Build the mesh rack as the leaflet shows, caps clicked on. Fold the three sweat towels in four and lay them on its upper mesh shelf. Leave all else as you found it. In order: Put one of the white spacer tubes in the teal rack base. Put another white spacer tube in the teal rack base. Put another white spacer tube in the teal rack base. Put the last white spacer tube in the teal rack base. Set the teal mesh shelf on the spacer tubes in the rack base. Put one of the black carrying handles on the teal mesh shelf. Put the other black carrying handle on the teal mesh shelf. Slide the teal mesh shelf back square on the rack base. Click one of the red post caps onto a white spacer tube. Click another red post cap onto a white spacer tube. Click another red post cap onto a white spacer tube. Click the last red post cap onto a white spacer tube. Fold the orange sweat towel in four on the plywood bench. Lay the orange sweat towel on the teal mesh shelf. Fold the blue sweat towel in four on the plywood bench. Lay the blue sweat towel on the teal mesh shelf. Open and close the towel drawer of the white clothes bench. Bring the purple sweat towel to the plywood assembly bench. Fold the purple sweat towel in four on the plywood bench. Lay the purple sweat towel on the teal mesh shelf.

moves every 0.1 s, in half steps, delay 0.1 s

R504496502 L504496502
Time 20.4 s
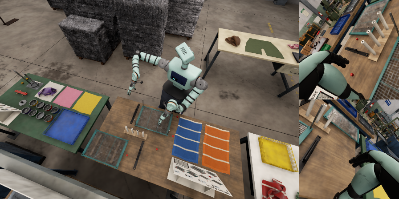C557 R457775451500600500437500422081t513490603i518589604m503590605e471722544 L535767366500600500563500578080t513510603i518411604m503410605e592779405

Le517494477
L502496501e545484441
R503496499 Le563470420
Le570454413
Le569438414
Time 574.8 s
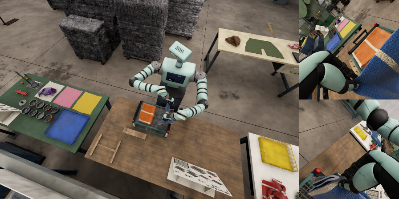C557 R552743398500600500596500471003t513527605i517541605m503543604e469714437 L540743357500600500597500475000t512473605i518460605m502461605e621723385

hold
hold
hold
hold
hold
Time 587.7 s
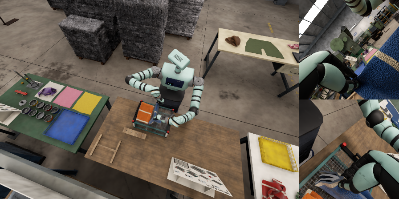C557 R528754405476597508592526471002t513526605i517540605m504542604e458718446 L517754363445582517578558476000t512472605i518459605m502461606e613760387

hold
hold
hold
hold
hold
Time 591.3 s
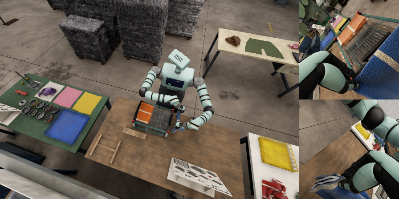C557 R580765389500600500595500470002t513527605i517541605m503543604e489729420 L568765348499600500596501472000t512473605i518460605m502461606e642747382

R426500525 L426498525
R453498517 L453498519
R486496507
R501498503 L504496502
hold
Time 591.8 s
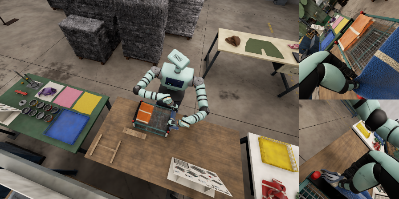C557 R566766393501600500596499470002t513527605i517541605m503543604e477730426 L554766352500600500596500472000t512473605i518460605m502461606e633747381

hold
hold
L497496503
R497496503 L495496502
hold
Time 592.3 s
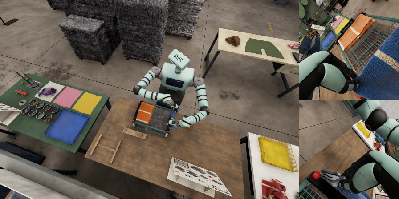C557 R566766393500600500595500470002t513527605i517541605m503543604e477730426 L554766352499600500596500472000t512473605i518460605m502461606e632747381

hold
hold
hold
R498498504 L498498504
R487500505 L489500506
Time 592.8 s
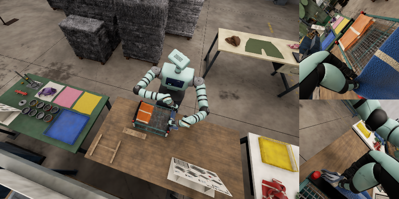C557 R566766393500600500595500470002t513527605i517541605m503543604e476730426 L554766352499600500596500472000t512473605i518460605m502461606e632747381

R475504509 L476504509
R471508512 L469506511
R470508509 L470506509
R470508509 L472506510
R471508512 L473508512
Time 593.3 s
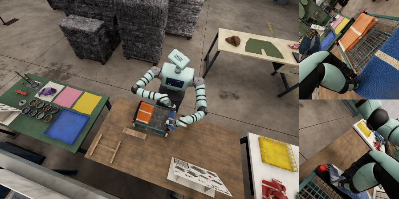C557 R560768395500600500595500470002t513527605i517541605m503543604e471732430 L548768353500600500596500472000t512473605i518460605m502461606e627747381

R473510512 L473508512
R474510510 L474508510500498500500
R474512510 L474510510500496500500
R473510512 L474512510500496500500
R474510510 L473510512500496500500
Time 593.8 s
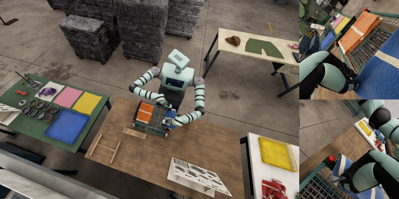C557 R552771397500600500595500470002t513527605i517541605m503543604e465735436 L540771356500600500596500474000t512473605i518460605m502461606e622749382

R474510510 L473508512499496502500
R473510512 L474510510497496501500
R472508510 L474510510500496500500
R474508510 L474508510
R474508510 L473508512500498500500
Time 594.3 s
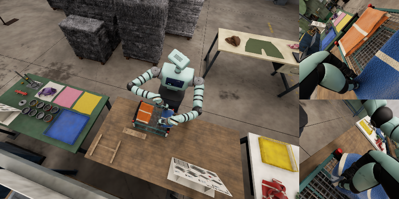C557 R544775400500600500595500470002t513527605i517541605m503543604e459737442 L532775358500600500597500477000t512473605i518460605m502461606e616750383

R474508510 L474508510498496499500
R474508510 L474506510
R473508512 L473506512499498502500
R473508512 L474506510499496502500
R474508510 L474506510
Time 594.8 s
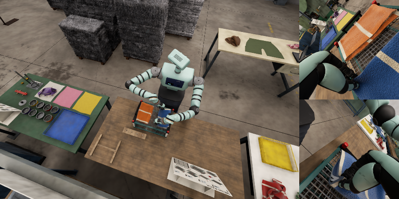C557 R536778402500600500595500470002t513527605i517541605m503543604e454738449 L524778361500600500598500480000t512473605i518460605m502461606e610751385

R474508510 L474508510500496500500
R474508510 L473508512
R474506510 L474506510500496500500
R474506510 L474506510
R474506510 L474506510499496502500
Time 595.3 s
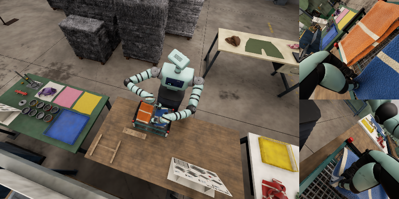C557 R528781405500600500595500470002t513527605i517541605m503543604e450739457 L516781363500600500599500483000t512473605i518460605m502461606e603751387

R474506510 L474506510499494502500
R476506509 L476504511499494502500
R486502507 L488502508
L498498504500498500500
hold
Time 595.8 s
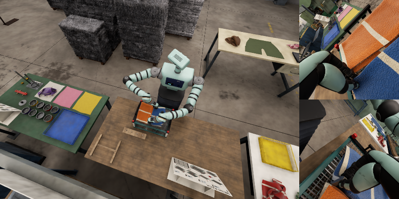C557 R521783407500600500595500470002t513527605i517541605m503543604e447739463 L508783366499600500599501487000t511473605i518460605m502461606e597751390

hold
hold
hold
R504498502 L506496502
R506500501
L506498502
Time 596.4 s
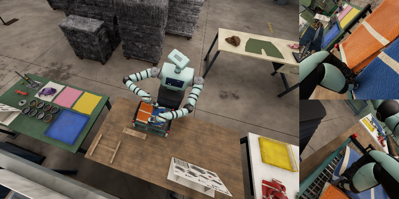C557 R521783407500600500595500470002t513527605i517541605m503543604e447739463 L509783366500600500599500488000t511473605i518460605m502461606e597751389

hold
hold
R502496501t502524491 L504496502
Rt502517494i500493497m500500499 L504494502t503483494i499507496m501501497
R504494502t500502498i500508500m500510500 L502494501t502498498i500492500m501489500
Rt500492499i500517501m500513500 L502494501t501508499i500482501m500481500
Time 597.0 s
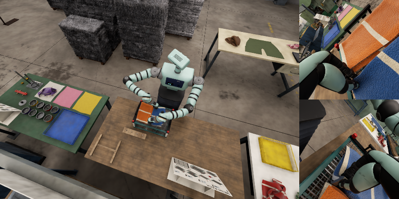C557 R521783407500600500595500470003t513527605i518541605m503543604e447739463 L509782366500600500599500488000t511473605i518459605m502460605e598751389

Rt500490500i499518501m500515501 Lt501511500i500481500m501482500
R501496503t500489500i499517499 L504494502t500512501i500485500m501487500
Rt500495500i500508499 Lt500506501i500494500m501495500
R504496502t500499500i500502499 Lt500502500i500499500
hold
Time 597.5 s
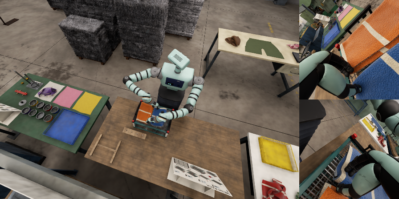C557 R521782407500600500596500470031t513517604i517562605m503560605e447739463 L509782365500600500599500488031t512482605i518439605m503439605e598750389

hold
Ri500499500
R502496501
R502488501 L504488502
R504478502 L504480502
R506472502 L504472502
R504468502 L506468502
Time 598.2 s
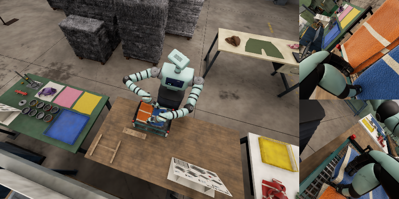C557 R521780407500600500596500470030t513518604i517561605m503561605e447738463 L509780365500600500599500488030t513482604i518439605m503439605e598749389

R504474502 L506474502
R504482500 L504482502
L504490500
hold
L504496502
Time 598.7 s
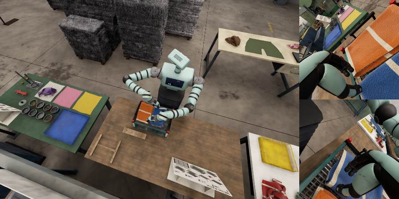C557 R522775407500600500595500470030t513518604i517561605m503561605e447735462 L509775365500600500599500488030t513482604i518439605m503439605e598747389

hold
R503492503500502500500 L507492503
R501468503500506500500 L524470500
R498448504500512500500 L543448497
R497454503500516500500 L555454498
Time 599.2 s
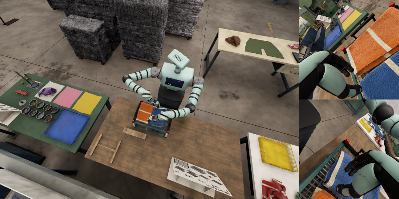C557 R521771407500600500594500467030t513518604i517561605m503561605e447733463 L512771365500600500599500488030t513482604i518439605m503439605e600746387

R497468503500518500500 L561472496
R494478504500520500500 L563482495
R491484505500520500500 L563488496501498498500
R489486504500522500500 L564492497501496498500
R488488503500524500500 L569494497500496500500
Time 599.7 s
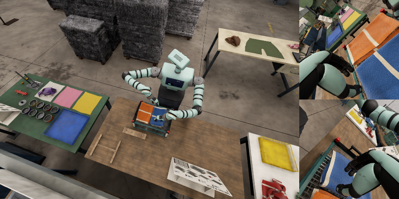C557 R519764408501600500587499450030t513518604i517561605m503561605e446727467 L529765363500600500599500489030t513482604i518439605m503439605e614745383

R488488503500524500500 L573494497500496500500
R489488504500526500500 L576494496503494499500
R485490504499528502500 L576494496503492499500
R483492504501528503500 L578494496500492500500
R482494505502530501500 L581496498500492500500
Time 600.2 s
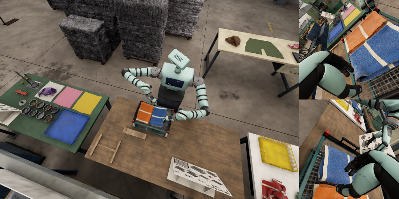C557 R514762408500600500571500430030t513518604i517561605m503561605e445723474 L549764362500600500600500495030t513482604i518439605m503439605e634747381

R481496505500532500500 L584496497503490499500
R479496504500534500500 L586496498503488499500
R481496505500532500500 L583496499500490500500
R488496503499520502500 L553498499500494500500
R497496503
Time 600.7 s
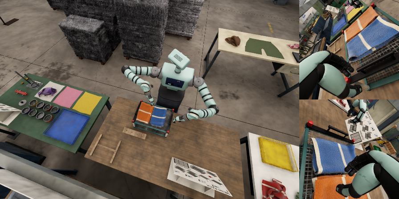C557 R509761409500600500548500412030t513518604i517561605m503561605e444719481 L571764361499600499600501504030t513482604i518439605m503439605e655748386

hold
hold
hold
L503496503
B500501500
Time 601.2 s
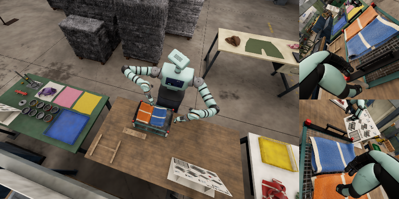C557 R508761409500600500547500411030t513518604i517561605m503561605e444719481 L572764360500600500600500505030t513482604i518439605m503439605e657747386

B499503500
B498507500
L504498502 B497511500
R506496502500500500500 B497514500
B496517500
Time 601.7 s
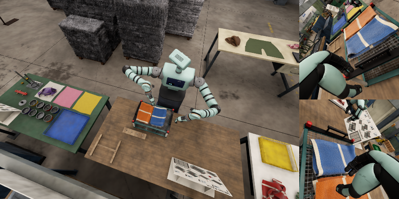C557 R512761409500600500547500412030t513518604i517561605m503561605e447719481 L575764360500600500600500505030t513482604i518439605m503439605e660747386

B494521500
B493525500
R506496502 B493528500
B492531500
B491534500
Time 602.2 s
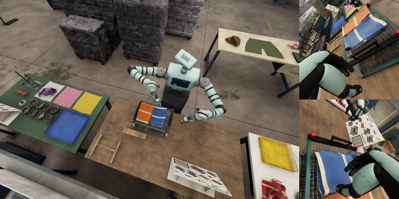C557 R526761409500600500547500412030t513518604i517561605m503561605e460719480 L589764360500600500600500505030t513482604i518439605m503439605e673747386

B491537499
B490540499
B489544500
B488547500
B487549500
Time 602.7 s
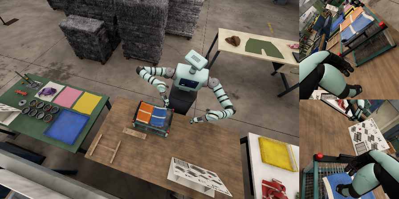C557 R548761407500600500546500411030t513518604i517561605m503561605e482719480 L612764359500600500600500504030t513482604i518439605m503439605e695747384

B487551500
B487554500
B486556500
B485558500
B484561499
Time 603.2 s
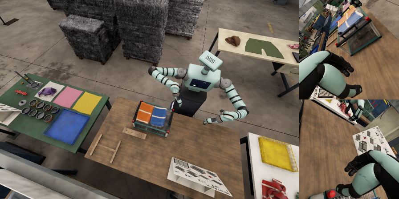C557 R579761406500600500546500411030t513518604i517561605m503561605e512719478 L643764357500600500600500504030t513482604i518439605m503439605e725747383

B484563499
B483564500
B483565500
B483567500
B483568500
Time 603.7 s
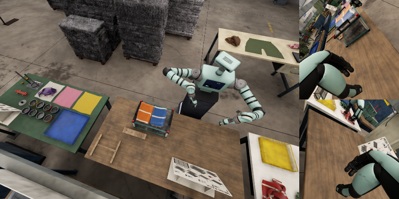C557 R616761405500600500546500411030t513518604i517561605m503561605e549719477 L680764356500600500600500504030t513482604i518439605m503439605e761747381

B482569500
B482571499
B482571499
B482571500
B482572500
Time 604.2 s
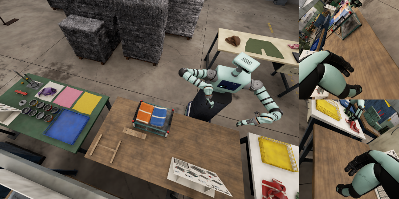C557 R657761403500600500546500411030t513518604i517561605m503561605e589719475 L720764354500600500600500504030t513482604i518439605m503439605e801747379

B481572500
B481572500
B482572499
B482572499
B482571500
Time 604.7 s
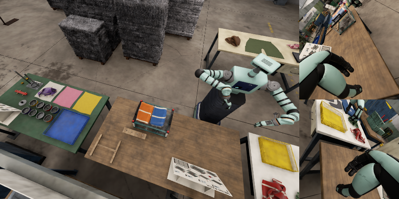C557 R698761401500600500546500411030t513518604i517561605m503561605e630719473 L761764352500600500600500504030t513482604i518439605m503439605e843747377

B482570500
B482569500
B482568500
B483567499
B484565499
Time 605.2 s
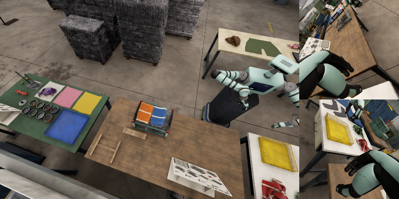C557 R738761399500600500546500411030t513518604i517561605m503561605e671719472 L802764350500600500600500504030t513482604i518439605m503439605e883747375

B484564500
B484562500
B484560500
B485558500
B486556500
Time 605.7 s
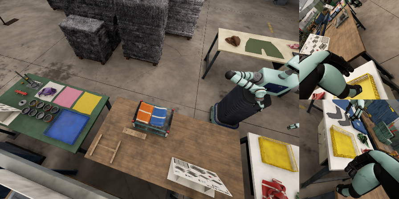C557 R774761397500600500546500411030t513518604i517561605m503561605e707719470 L837764348500600500600500504030t513482604i518439605m503439605e919747373

B486554499
B487551499
B488549500
B488546500
B489543500
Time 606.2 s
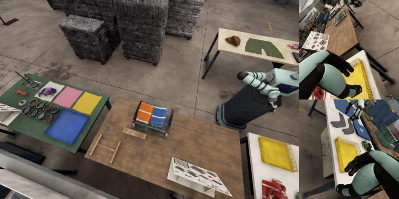C557 R804761396500600500546500411030t513518604i517561605m503561605e738719468 L867764347499600500600501504030t513482604i518439605m503439605e950747372

B490540500
B490537500
B491534500
B492531500
B493528500
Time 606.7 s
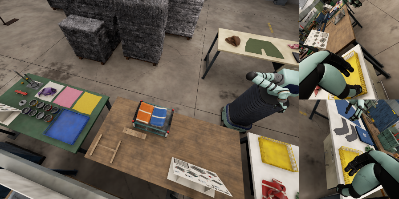C557 R826761395500600500546500411030t513518604i517561605m503561605e761719467 L889764346499600500600501504030t513482604i518439605m503439605e972747371

B494524500
B495520500
B496517500
B496514499
B497510499
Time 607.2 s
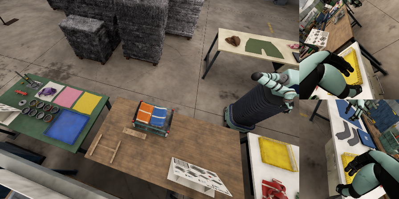C557 R838761394500600500546500411030t513518604i517561605m503561605e774719467 L901764345499600500600501504030t513482604i518439605m503439605e986747370

B498507500
hold
hold
hold
R499500502 L499498502
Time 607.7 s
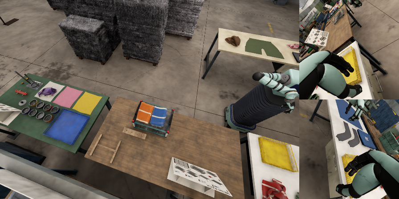C557 R841761394500600500546500411030t513518604i517561605m503561605e777719467 L904764345500600500600500504030t513482604i518439605m503439605e989747370

R501506503e498512495 L501506503e502504496
R504518502e497528492 L504520502e505510493
R503530499e496540489 L503532499e506522492
R501538498e495546491 L501540498502500501500e505530489
R500548500503500499500e493552491 L500548500e506538487
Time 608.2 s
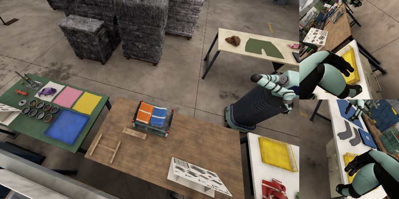C557 R840767394500600500546500411030t513518604i517561605m503561605e776724466 L903770345500600500600500503030t513482604i518439605m503439605e990750369

R499552502e493554491 L499552502e506544487
R501544503e495550491 L501544503e504540486
R501538503e495546491 L503536503500500500500e502538486
R501536503e495544491 L503536503e502540486
R502538501e496544489 L502538501e502540486
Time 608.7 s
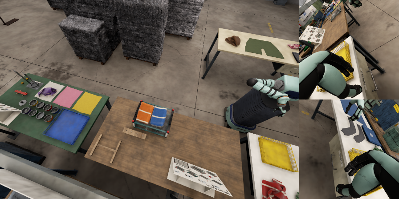C557 R840781394500600501546501411030t513518604i517561605m503561605e775737464 L903784344500600501600500504030t513482604i518439605m503439605e992761365

R504540502e492558483 L500538500e500540485
R502536501e490576478 L500534500e500538485
R499544497503500499500e489586476 L501534503e502538486
R498554495505500498500e490580474 L501536503e502540486
R497560492505500498500e491568475 L501534503e500538485
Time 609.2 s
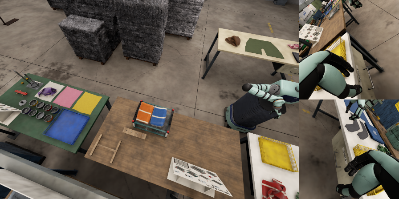C557 R840794393501600503546502411030t513518604i517561605m503561605e773755460 L903795344500600501600500504030t513482604i518439605m503439605e994772362

R496560489507500499500e493562475 L501532503e501538483
R497570488508500497500e492566473 L501536503e501542483
R497572488508500497500e492566473 L503536503e503540484
R498568490507500499500e492564473 L503532503e501538483
R499558493507500499500e493560475 L502524505e499536482
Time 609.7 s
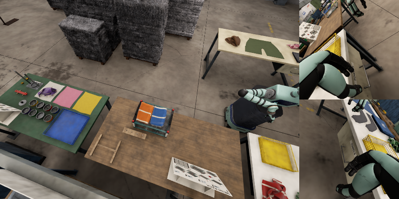C557 R839814389503599510546508411030t513518604i517561605m503561605e770773454 L903806344500600501600500504030t513482604i518439605m503439605e995782358

R500540496505500498500e495544481 L502512505e498526484
R498518499e498524490 L502500505497500501500e499508493
hold
hold
L501502503
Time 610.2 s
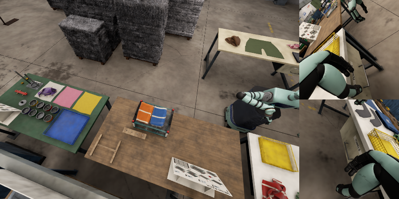C557 R839821388504599513546510412030t513518604i517561605m503561605e769781451 L903808345499600499600501504030t513482604i518439605m503439605e996786355

hold
hold
Lt507497501i500495500m500498500
Lt528484497i501480499m500487502
Lt542467486i503460491m500463500
